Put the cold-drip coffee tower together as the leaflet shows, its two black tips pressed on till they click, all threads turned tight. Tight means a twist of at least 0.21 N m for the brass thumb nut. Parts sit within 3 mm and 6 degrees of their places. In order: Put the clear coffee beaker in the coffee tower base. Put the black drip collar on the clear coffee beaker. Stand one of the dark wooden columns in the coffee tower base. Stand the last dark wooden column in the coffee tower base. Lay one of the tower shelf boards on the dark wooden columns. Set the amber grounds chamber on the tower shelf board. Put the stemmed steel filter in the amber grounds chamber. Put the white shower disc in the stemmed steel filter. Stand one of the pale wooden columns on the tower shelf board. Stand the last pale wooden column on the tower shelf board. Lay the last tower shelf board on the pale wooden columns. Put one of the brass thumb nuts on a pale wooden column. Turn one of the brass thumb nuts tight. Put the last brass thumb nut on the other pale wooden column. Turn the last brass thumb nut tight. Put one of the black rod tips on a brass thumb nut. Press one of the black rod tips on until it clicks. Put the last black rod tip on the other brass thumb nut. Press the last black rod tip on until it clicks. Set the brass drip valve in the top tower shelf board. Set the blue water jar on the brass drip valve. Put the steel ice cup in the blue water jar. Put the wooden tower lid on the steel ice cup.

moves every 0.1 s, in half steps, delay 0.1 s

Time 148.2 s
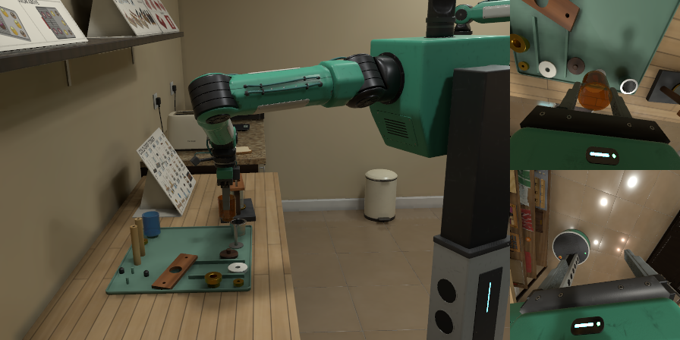C516 R690551721500600499590500544110e764493665 L476634621501600499498501600056e475539537

L536452606500498502500e477530587
L533452605500496502500e482532589
L535454603500496500500e486530597
L535452605e490522604
L535450605502498500500e495514609
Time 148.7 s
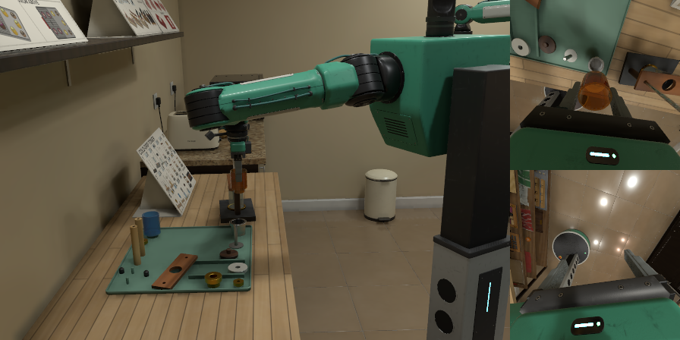C516 R690552721500600499590500544110e764493665 L485622650500600498495502600056e470548561

L535452603502496500500e501510609
L533452605e508510610
L531454604500498500500
L525464597
L519472590502498501500
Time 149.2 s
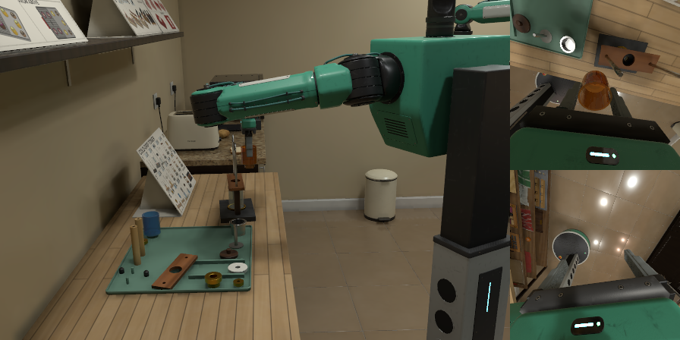C516 R690551721500600499590500544110e764493665 L494609680501600498492502600056e470551591

L506486573
L494502555
L481518538500500500500
L469532523
L457550509
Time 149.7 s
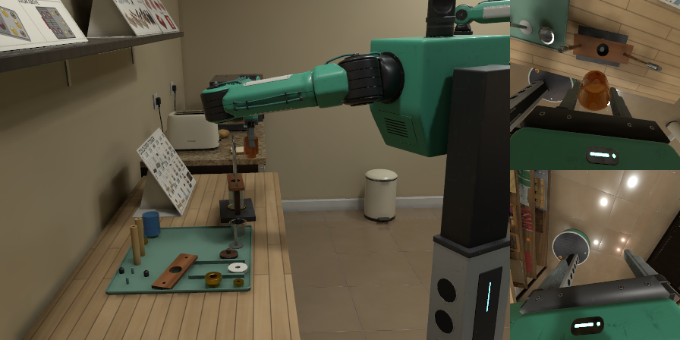C516 R690552721500600499590500544110e764493665 L494608699500600498491502600056e475552609

L448560499e502514500
L451560494
L457552494
L470540495
L483526496
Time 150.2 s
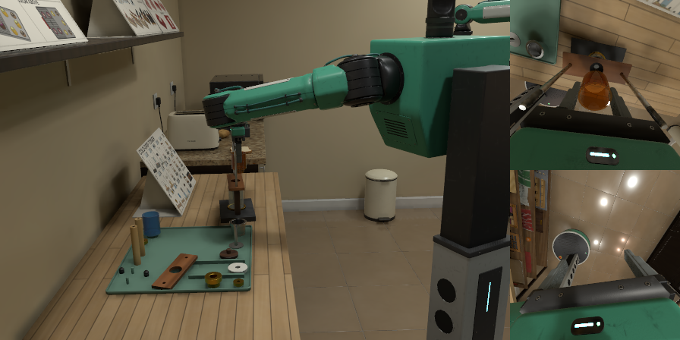C516 R690551721500600499590500544110e764493665 L481623700500600498491502600056e476557608

L491512498
hold
hold
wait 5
L499498496
L499502496
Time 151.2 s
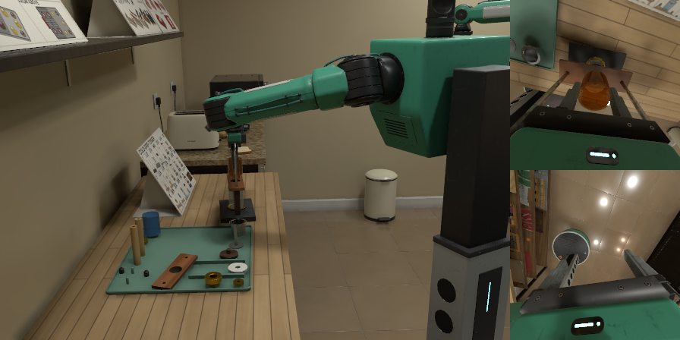C516 R690552721500600499590500544110e764493665 L479627700500600499491501600056e476558608

L500504498
L500506498
L501506498
L501506498
L501506498
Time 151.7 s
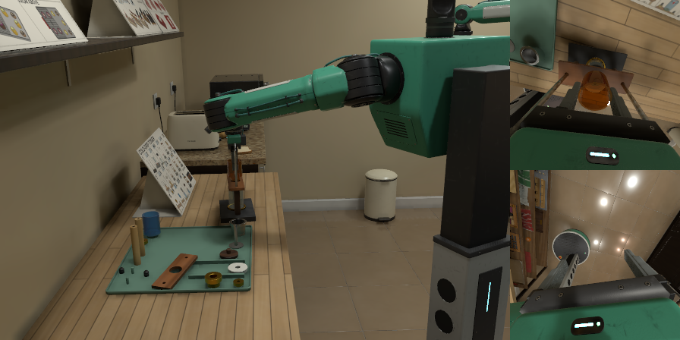C516 R690552721500600499590500544110e764493665 L479629700500600499491501600056e476559608

L500508498
L500508498
L501508498
L501506498
L501506498
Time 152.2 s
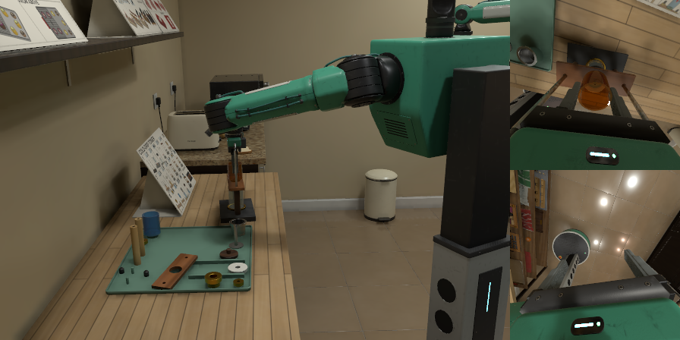C516 R690552721500600499590500544110e764493665 L479632700500600499491501600056e477560609

L500508498
L500508498
L500506498
hold
L500498498
hold
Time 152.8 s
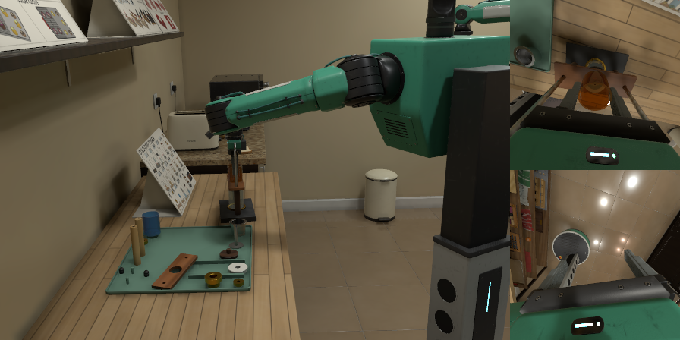C516 R690552721500600499590500544110e764493665 L479634700500600499491501600056e477561609

L500498498
hold
L501498496
hold
hold
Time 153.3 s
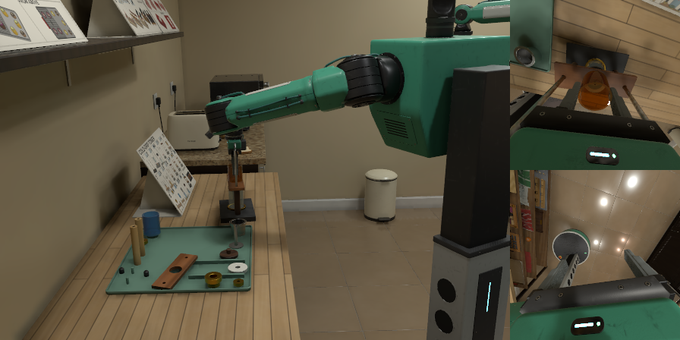C516 R690552721500600499590500544110e764493665 L479633700500600499491501600056e477561609

L500498498500500500513
hold
hold
hold
L501498498
L514496497
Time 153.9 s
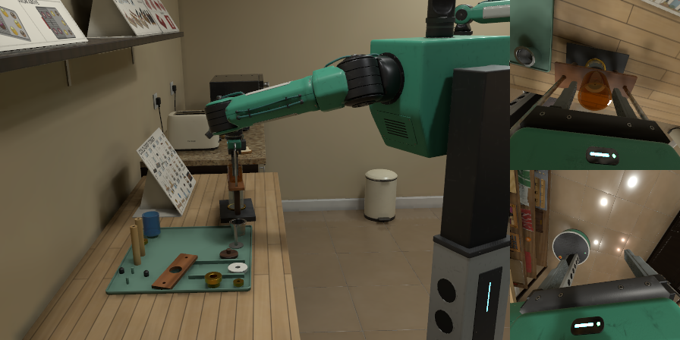C516 R690552721500600499590500544110e764493665 L479633700500600499491501600069e477561609

L531492498
L553488497
L571484496
L573486485
L569488472
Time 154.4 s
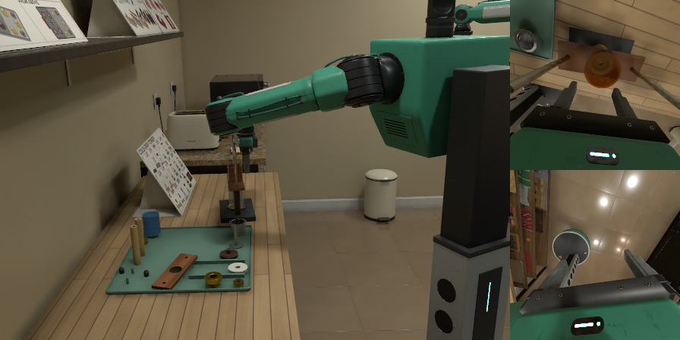C516 R690552721500600499590500544110e764493665 L491631700500600499491501600069e477562609

L552492452
L533498436502500500460e485496456
L509506415502502500500e479492433
L491512399e476488415
L475518387500504498500
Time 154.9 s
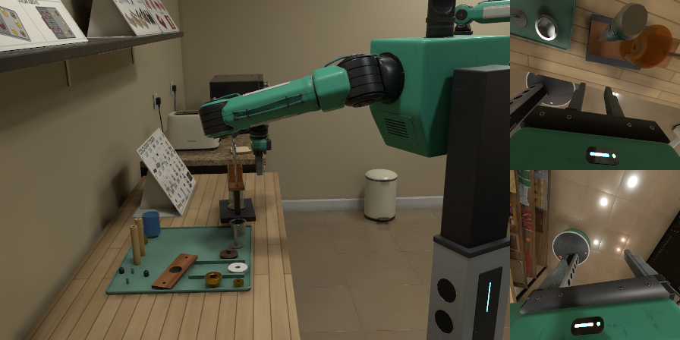C516 R690552721500600499590500544110e764493665 L501631683499600500492500600029e474561598

L463520381500506498500
L457520381
L457520381500504500500
L459520380498506500500
L459520380498506500500
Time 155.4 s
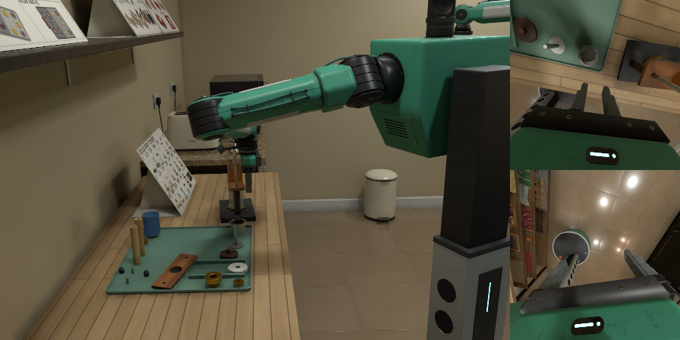C516 R690551721500600499590500544110e764493665 L491636651500600500497500600029e470555568

L461522390500506498500
L464526400
L472534423500502500500
L482540447
L491538471
